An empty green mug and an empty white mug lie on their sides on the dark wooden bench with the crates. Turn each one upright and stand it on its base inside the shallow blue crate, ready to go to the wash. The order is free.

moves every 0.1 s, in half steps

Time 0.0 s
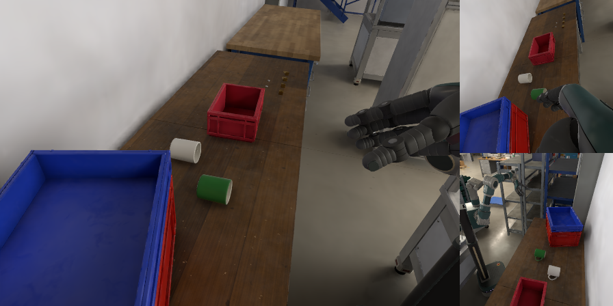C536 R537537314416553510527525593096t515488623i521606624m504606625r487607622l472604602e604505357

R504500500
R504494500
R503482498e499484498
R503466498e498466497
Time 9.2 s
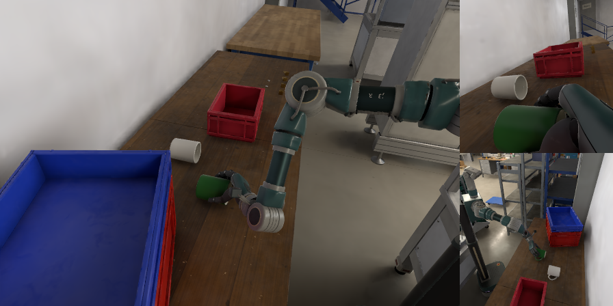C536 R498653412428558538523468592068t517507625i521590626m504591625r487590622l472592608e553572412

R502472496t500548487
R501452494498502501500
R499434491490504504500
R497422488481510507500
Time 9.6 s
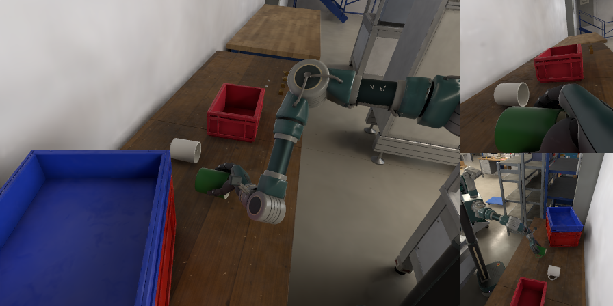C536 R498643410428559536525474593068t517507625i521588626m504591625r487589622l472592608e554566417

R497420488474516511500
R495428489470518512500
R496448490476514510500
R500474496
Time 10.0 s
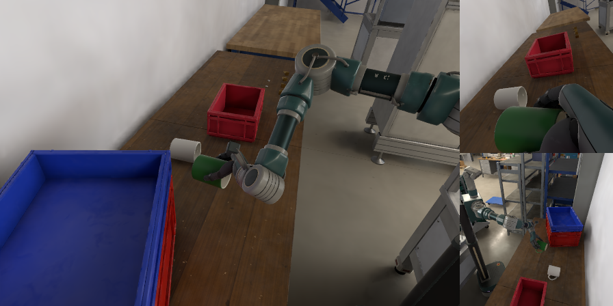C536 R496630408428561533537494593068t517507625i521588626m504591625r487589622l472592608e558560424

hold
Rt499548487r501493500
hold
R501480494495504503500
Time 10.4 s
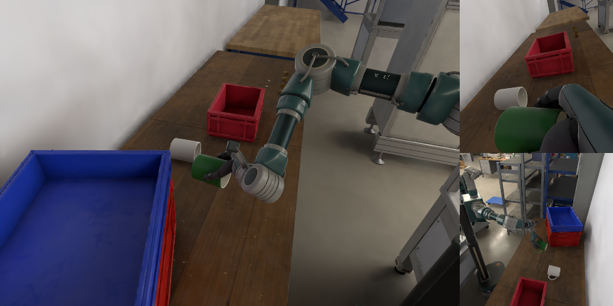C536 R496630408427560533537494593068t516507625i521588626m504591625r487590622l472592608e558560425

R500450488486508504500
R498430485478512507500
R497430488472516508500
R495436489470520509500
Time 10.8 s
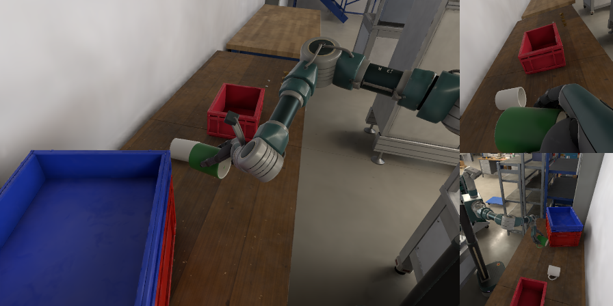C536 R495616405428562530546512588068t516507625i521588626m504591625r487590622l472592608e561556429

R496438486469520507500
R494438483469520507500
R494438483469520507500e504482502
R494440483469520507500t499547487l502499500e503482501
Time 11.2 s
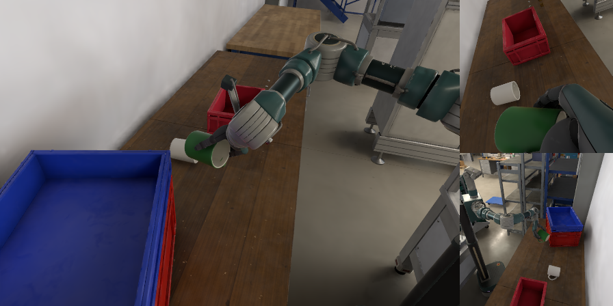C536 R493606402429565526557531576068t516507625i521588626m504591625r487590622l472592608e562553430

R496438482469520507500e503482501
R495440480469520507500
R491440478469522507500
R490442476470522505500
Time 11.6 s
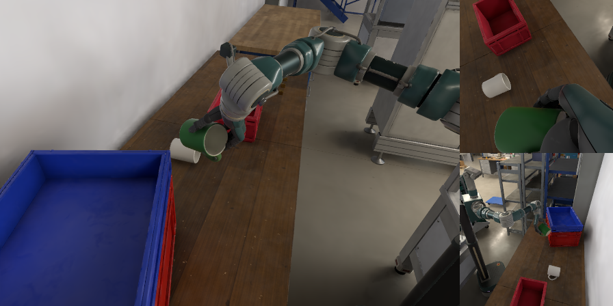C536 R491592397429567522567552553068t516507625i521588626m504591625r487590622l472592608e562549430

R490444473470520505500
R488446470470520505500
R485452465470522505500
R482458457470522505500
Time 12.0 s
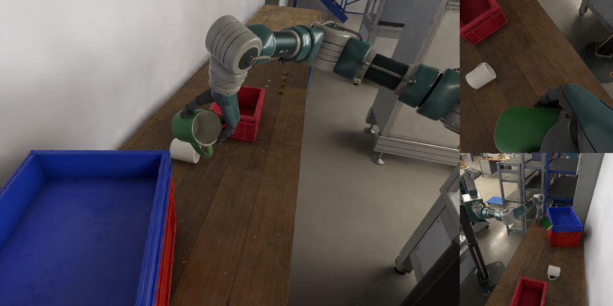C536 R487581390431570518572564529068t516507625i521588626m504591625r488590622l472592608e560546426

R480464453472522504500
R479470452471524502500
R478474450471524502500
R477478448471522502500
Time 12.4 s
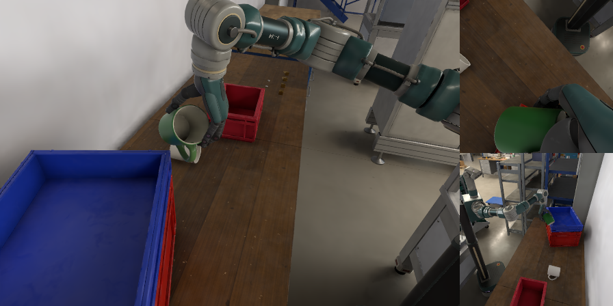C536 R482576381433572515574568504068t516507625i521588626m504591625r488590622l472592608e556543418

R479482447471522502500
R478484445472524504500
R476484447472524504500
R476488447472524501500
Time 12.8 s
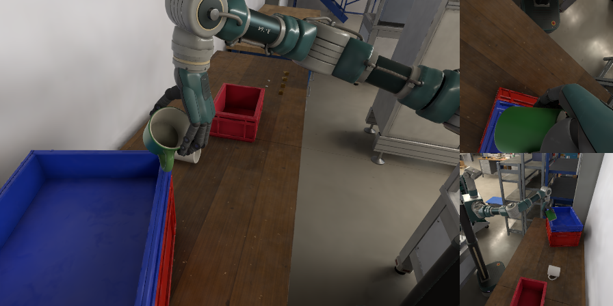C536 R475573368434575511570566473068t516507625i521588626m504591625r488590622l472592608e553542410

R476490447471524499500e488494458
R477490444472524501500t498547488m502486499
R478488445472526501500
R478492445471526499500
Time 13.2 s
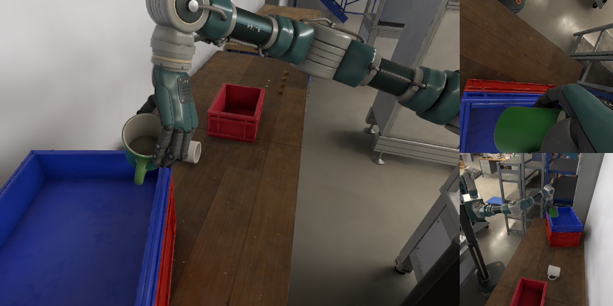C536 R469571356437577507563557447068t516507625i522588626m505591626r488590622l472592608e550541401

R475494445471526499500
R475496445474526500500
R477496444474526500500
R478496445474526500500
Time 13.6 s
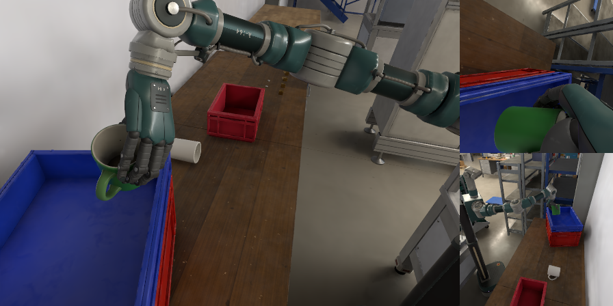C536 R463571345439579505552545427068t516507625i522588626m505591626r488590622l473592608e548542391

R478498445473526498500
R478504445475526497500
R479512447475528497500
R481520451475528497500t498548487l501500500
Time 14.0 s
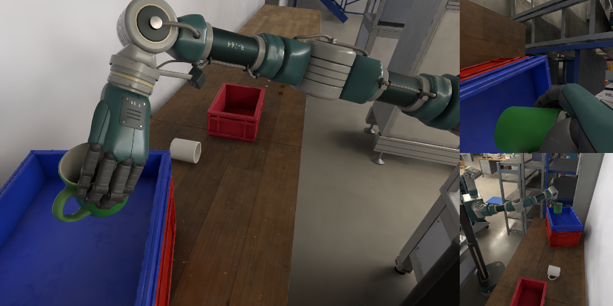C536 R456574332442581501534525409068t516507625i522588626m505591626r488590622l473593608e547544381

R482530457475528497500
R487540464475528497500
R491552470477528498500l501500500
R496560482483522499500
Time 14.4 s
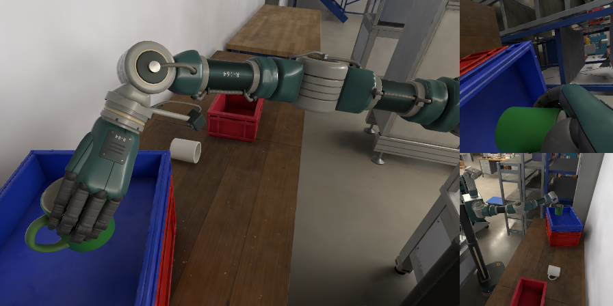C536 R452584324445583499515508401068t514507624i522588626m505592626r488591622l473594607e546551381

R500564488490512499500
R504548495496504500500t501547487l501500500
R507520496
R507500500
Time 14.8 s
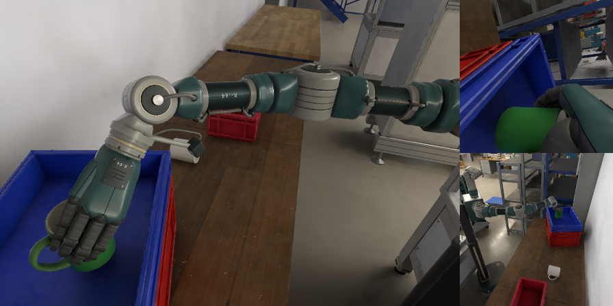C536 R451593323445583498511505401068t514507624i522588626m505592626r488591622l473595607e546557384

Rt502547488r500492500
hold
hold
Rt503547487m500485498l499500500
R511496498
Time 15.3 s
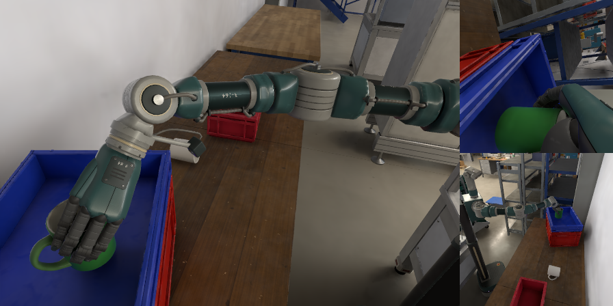C536 R451593323445583498511505401068t514507624i522588626m505592626r488591622l473595607e546557384

hold
Rl500499500
hold
hold
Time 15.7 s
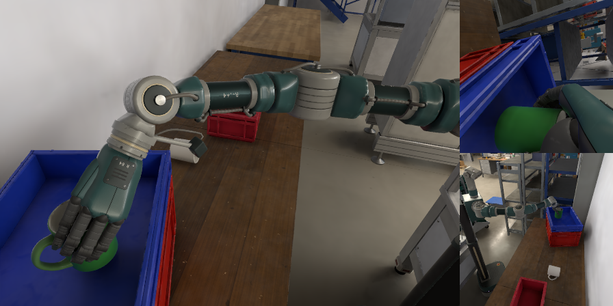C536 R452593323445583498511505401068t516507625i522588626m504592626r487590622l472593608e546557385

R509510504498500504500l501499500
R510524508497500507500
R509530511498500508500
R508524505
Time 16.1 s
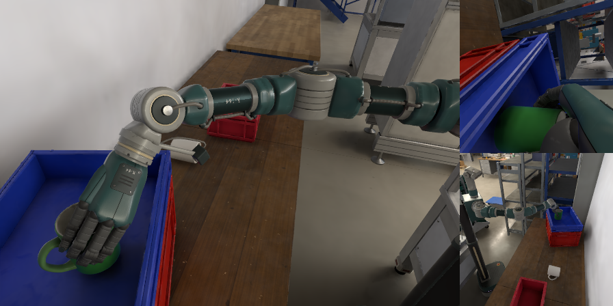C536 R452598325442581497511504401068t517507625i522588626m504591626r487590622l472592608e546560390

R507520500499500503500
R507514496499500503500
R506508499
hold
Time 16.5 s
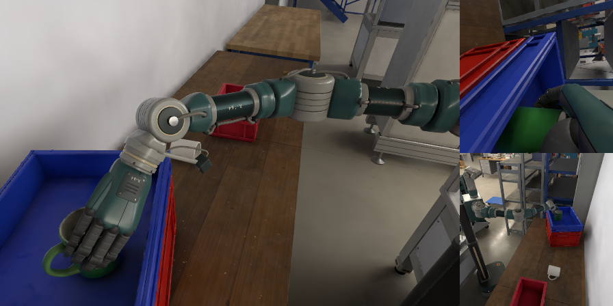C536 R453600325440580497511504401068t516507624i522588626m504591625r487590622l472593608e546562392

hold
Rt500537494i499482499m501489499r501495500
R504504500t500513500i499494500m500496500r500498500l501500500
Rt500499500i500501500m500501500r500501500l500501500
Rt500499500i500502500m500502500r500502500l500502499
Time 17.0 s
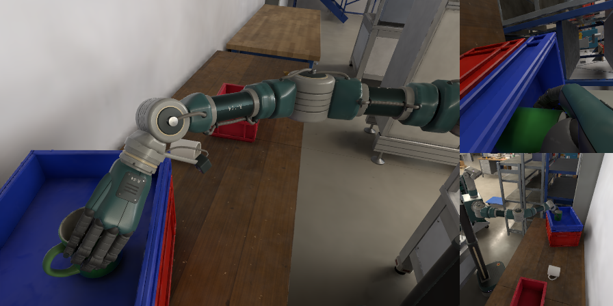C536 R453600324440580497511504401070t515505625i521588626m504591626r487590622l472592608e546562391

R504502502t500499500i500502500m500503500r500503500l500503499
R506494501t501499500i500502500m500503500r500503500
R515468505t501496499i500506500m500505500r500505500l500503499
R525440510t500489499i500512500m500510500r500510500l500507497
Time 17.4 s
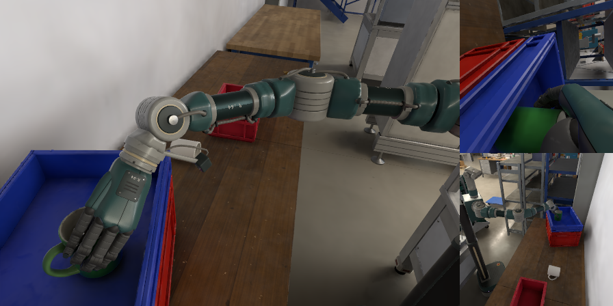C536 R453599325440580496511504401076t516503624i521592626m504596626r487594622l471596607e547561393

R533422527506494501500t499487500i500514499m500511500r500510500l500509495
R536420539514486503500t499487499r500508500
R530434545519480504500r500506500l500505497
R524454546524476504500
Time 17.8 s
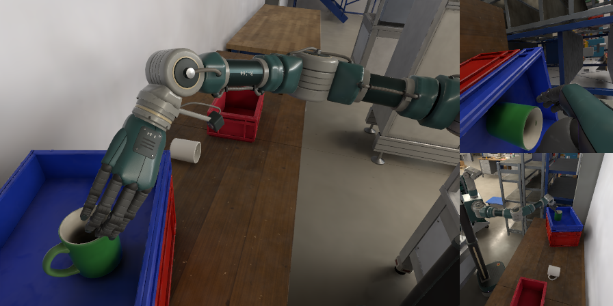C536 R459583333439579498520513403096t515488623i522606624m504606626r487605622l472601604e548554401

R520468551525474503500t500499500
R519474557527474502500
R516478560528474504500t500501500
R515482562528474504500
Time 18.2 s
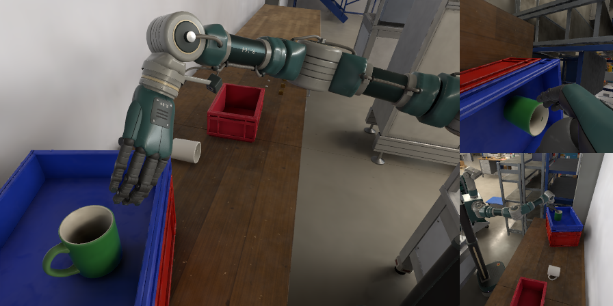C536 R463577345437578501538532413096t515487623i522606624m504606626r487607622l472602603e550549403

R515488562527474502500
R514492560527474502500
R512494561527474502500
R510498562529476501500
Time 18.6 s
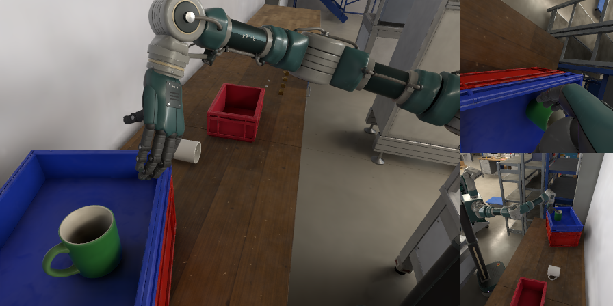C536 R465575359435576503553548430096t515488623i522606624m504606626r487607622l472602603e551546406

R511500564529476501500l500502499
R513500563530476503500
R515502562529476501500
R515504562529476501500
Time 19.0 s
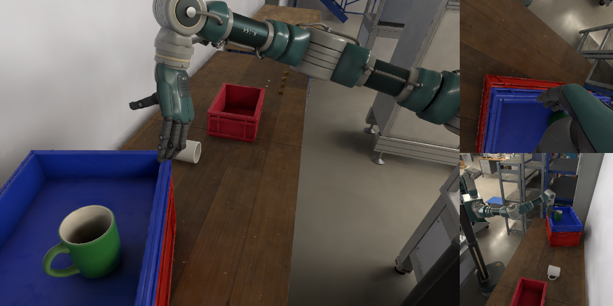C536 R466576373433574507563562453096t515488623i522606624m504606626r487607622l472604602e552545409

R515508562529476501500
R514510560529478501500
R515510559529478498500e513496520
R517512558529478498500
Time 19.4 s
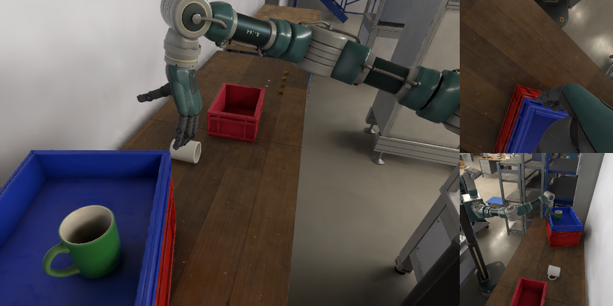C536 R468578385432572510569569476096t515488623i522606624m504606626r487607622l472604602e555545415

R518514559529478498500
R518516559531478500500
R519518557529478498500
R519520557529478498500
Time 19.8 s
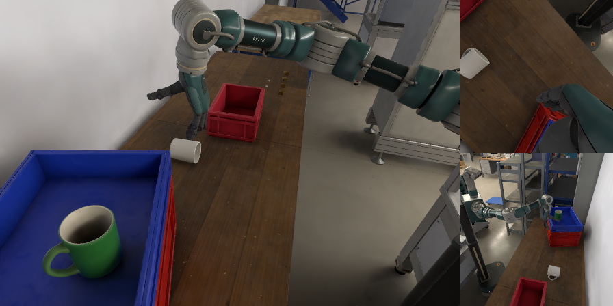C536 R472582399430570515572569507096t515488623i522606624m504606626r487607622l472604602e558546422

R520522556531478497500
R521524553531478497500
R521526553530478495500
R521526553530480495500
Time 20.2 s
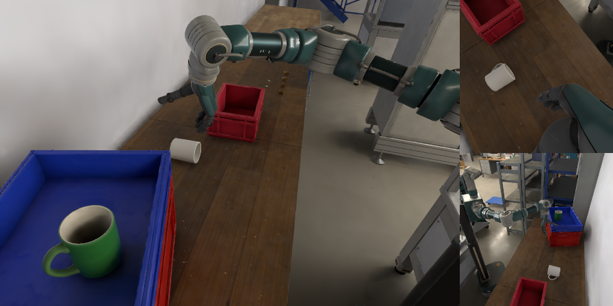C536 R475587412429568518570563535096t515488623i522606624m504606626r487607622l472604602e562549429

R522528550530480495500
R523530549530480495500
R522532550530480495500
R521534548532480494500
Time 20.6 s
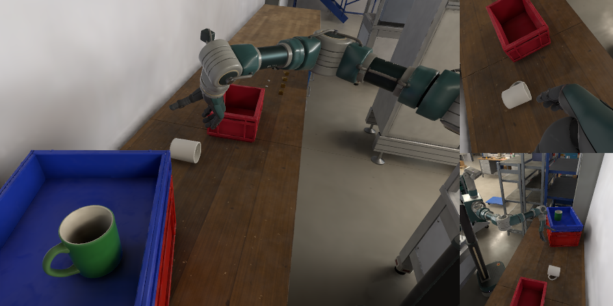C536 R480594423429566523564549558096t515488623i522606624m504606626r487607622l472604602e567553436

R520534547532480494500
R519536545532480494500
R519538545531480493500
R518540543531480493500
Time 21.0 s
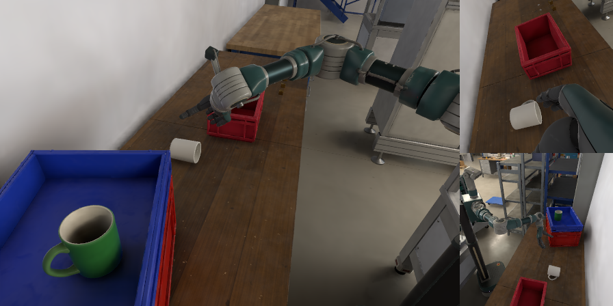C536 R483602434428564527556530578096t515488623i522606624m504606626r487607622l472604602e572557442

R514542541531482493500
R510546539531482493500
R509548537531482493500
R507550534530482491500
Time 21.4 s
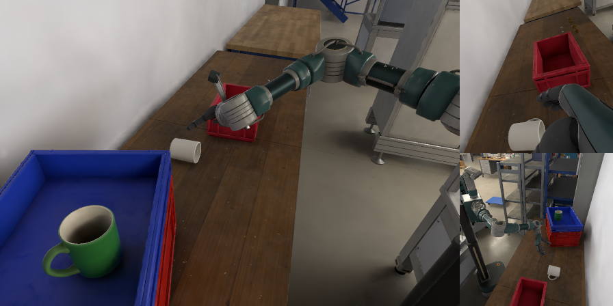C536 R485612443428562531545507589096t515488623i522606624m504606626r487607622l472604602e575560445

R503552531531482490500
R501552528531482490500
R497554525531482490500
R495558522530482491500
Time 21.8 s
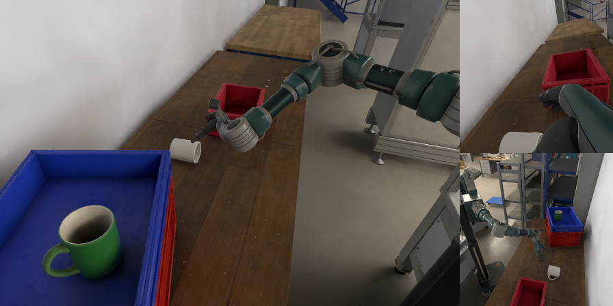C536 R484624450428560535531482593096t515488623i522606624m504606626r487607622l472604602e574562443

R491564520524486492500
R488562515515490493500
R493538507507496496500
R501512502
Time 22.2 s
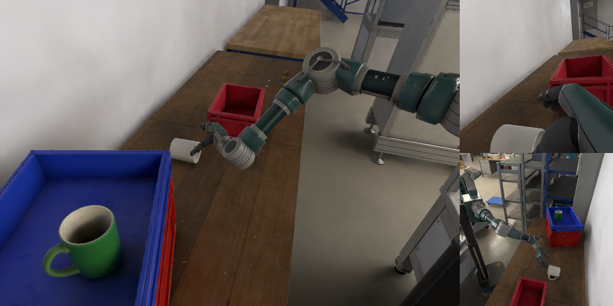C536 R481636453428559537523469592096t515488623i522606624m504606626r487607622l472604602e568566438

hold
hold
hold
hold
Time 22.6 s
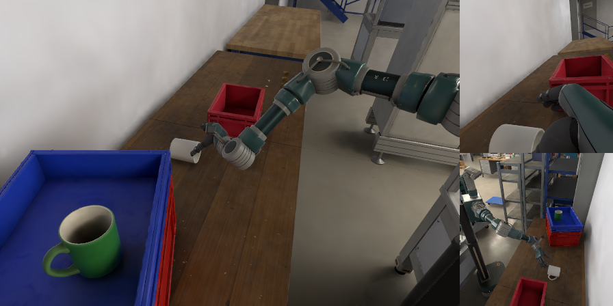C536 R482637453428559537523469592096t515488623i522606624m504606626r487607622l472604602e568566438

R501498497
R499496498
hold
hold
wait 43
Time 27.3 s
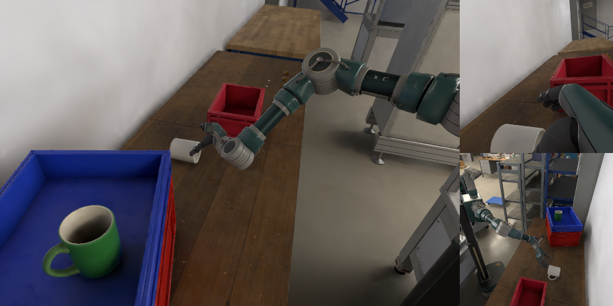C536 R481636453428559537523469592096t515488623i522606624m504606626r487607622l472604602e568566437

R502502499
R491524508
R480546517501498502500
R475552520
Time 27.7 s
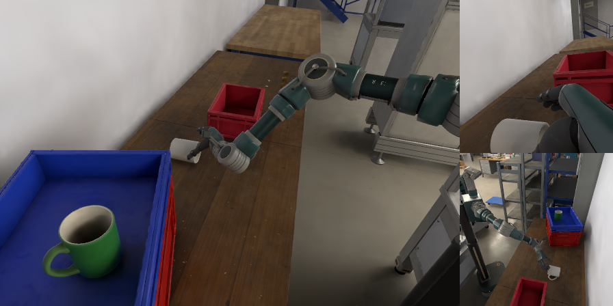C536 R478643456428558537522469592096t515488623i522606624m504606626r487607622l472604602e565568434

R477546519
R480538517
R481532514
R481526512
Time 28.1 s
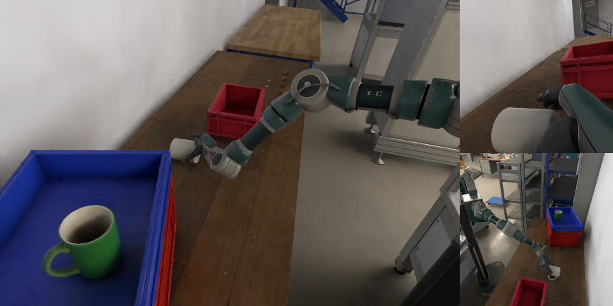C536 R473651459427558537522469592096t515488623i522606624m504606626r487607622l472604602e560575426

R485520510
hold
R503500501
hold
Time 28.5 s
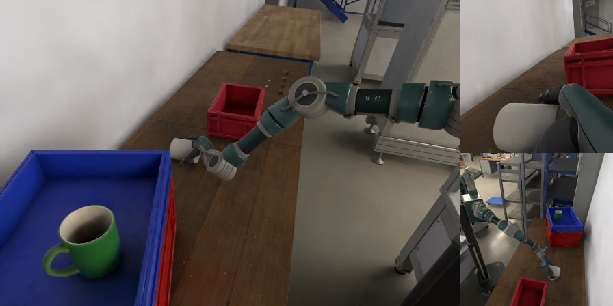C536 R470654460427558537522469592096t515488623i522606624m504606626r487607622l472604602e559579423

hold
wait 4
R503498501t500506502i499494502m500498500r500497500l500499501
Rt500508502i499490502m500495500r500495500l500497502
R502498499i500491501
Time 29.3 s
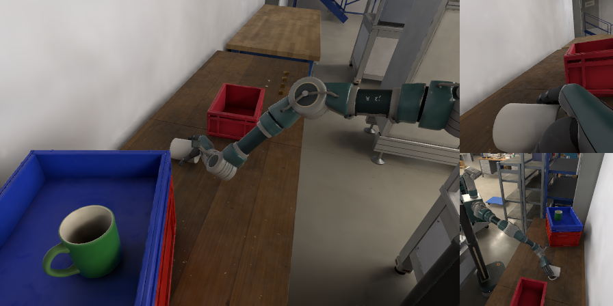C536 R470654461427558537522469592096t515490624i521603625m504605626r487606622l472604603e559579422

Rm500496500r500496500
Ri500497500m500496500r500496500l500497502
Ri500496500m500496500r500496500l500496502
Rt500496500i500495500m500496500r500496500
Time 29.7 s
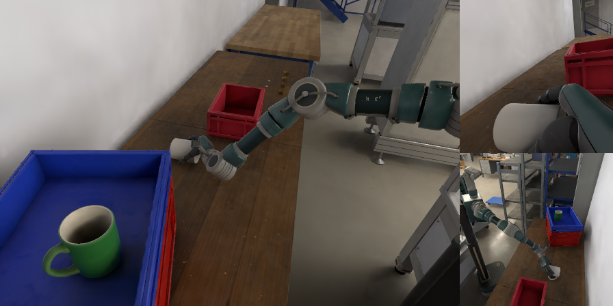C536 R470654461427558537522469592086t515496625i521594626m504598625r487599622l472598605e559579422

Ri500501500m500495500r500496500l500498501
Rm500495500r500496500l500498501
Rm500495500r500496500l500498501
Rm500500499r500495500l500496502
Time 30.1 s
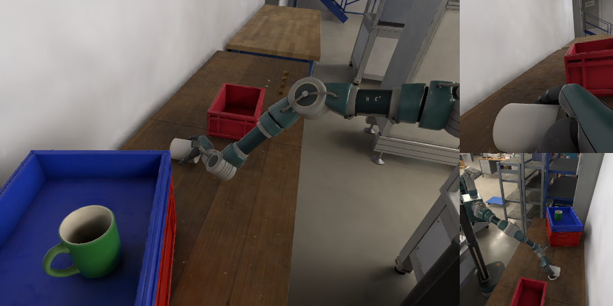C536 R470654461427558537522469592088t515492624i521596626m504594625r487594622l472596607e559579422

Rt500512503i500493501m500498500r500496500l501495502
Rt501529503i499485501m500493500
Rt502545500i499477500m500488500
Rt502542497i499476499m500488499l500497501
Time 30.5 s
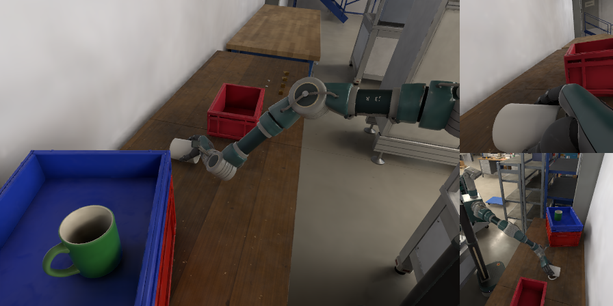C536 R470654461427558537522469592071t516507627i521592626m504592625r487591622l472593608e559579422

Rt501538495i499473498m500485498r500494500l500496501
Rt500537495l501496501
Rr501493500l501496501
Rm501487499l501499500
hold
R503496498
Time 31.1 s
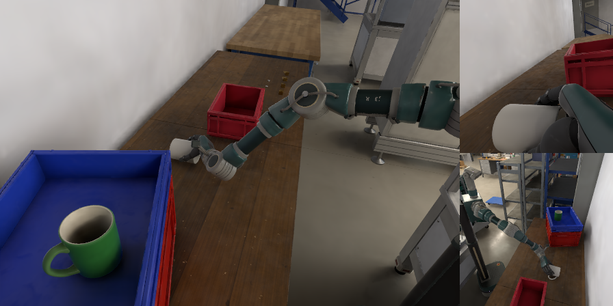C536 R470654461427558537523469592070t516506627i521591626m504591625r487588622l472590609e559579422

R503490498t499539495r500494500
R503482498
R504462495502500499500
R503440489503498498500
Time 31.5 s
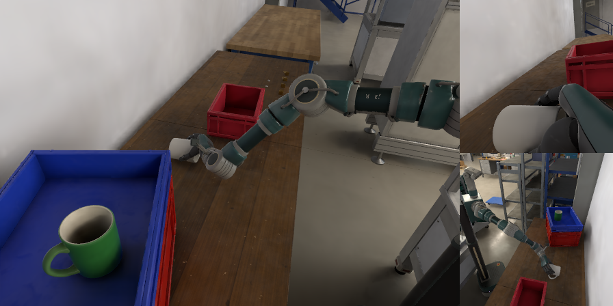C536 R469651460428558537522469592070t514505627i521590626m504590625r487588622l472590608e559576424

R500420481512494493500e503456520
R497414476520490487500
R498442482515492490500
hold
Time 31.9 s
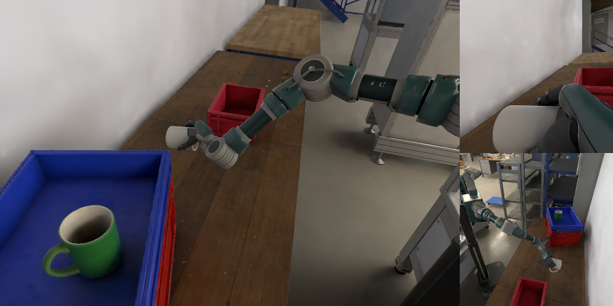C536 R469637456430560539515459590070t514505627i521590626m504590625r487588622l472590608e561567429

R503496501
hold
R504490495501500502500
R500462481505494497500
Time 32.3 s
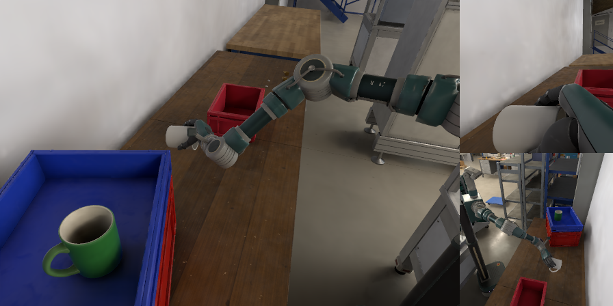C536 R469636456430560539514458590070t514505626i521590626m504590625r487588622l472590608e561567429

R496434467510488489500
R495422461513482483500t503540496i500477499r501495500l500500501
R494424459517478478500
R491424459520478478500
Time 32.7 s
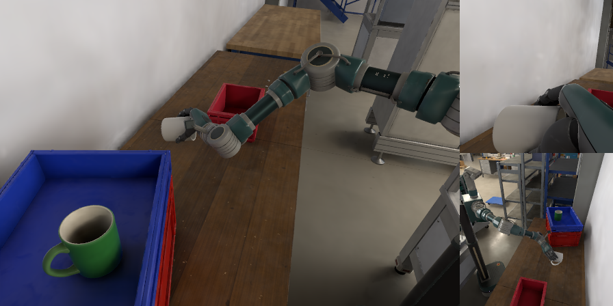C536 R467622448433565537498449586070t514505627i521590626m504590625r487588622l472591608e566561435

R490426454518476479500
R490428450517476478500t502540495l500497501
R490430450517476478500
R489432448518476477500
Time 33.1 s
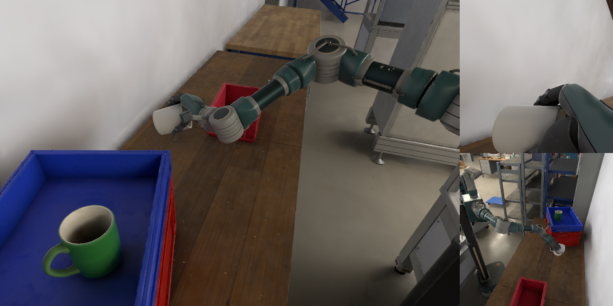C536 R464609439438571534477442578070t515505627i522590626m504590625r487588622l472590609e569557439

R490434445518476477500
R489438441517476478500
R488440439517478478500l501499500
R486442436517476478500
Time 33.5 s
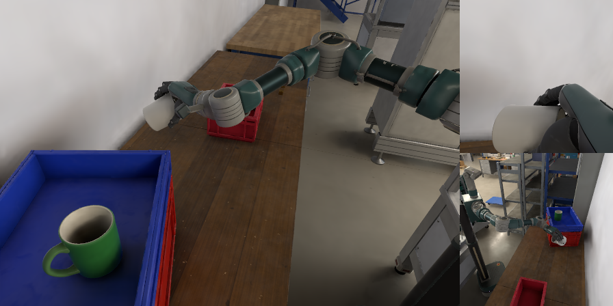C536 R461596427446577534453439564070t515505627i522590626m504590625r487588622l471590609e568553438

R487444433517476478500
R487448433520476478500r500496500l501501500
R485452431520476478500e479466466
R484456430517476478500
